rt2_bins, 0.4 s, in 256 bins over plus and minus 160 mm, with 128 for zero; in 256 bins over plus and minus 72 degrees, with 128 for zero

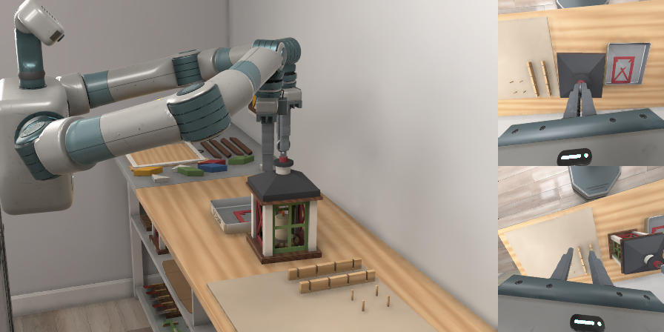R 584 -264 348, 0 0 -100, 34 94 0, 39. L 702 -12 308, 0 0 -100, -14 99 0, 5. Base. Camera 89 -1940 918, 25 92 -31, 97 -26 -1

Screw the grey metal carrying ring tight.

0 128 128 128 128 128 128 177 128 128 128 128 128 138 255 128 128 128
